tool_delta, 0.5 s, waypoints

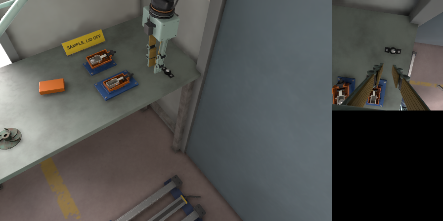R -6 763 793, -8 99 -6, 59 0 -81, 35. Camera 835, 5 81 59, 100 -6 0

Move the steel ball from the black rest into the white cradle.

R565515509500512500500
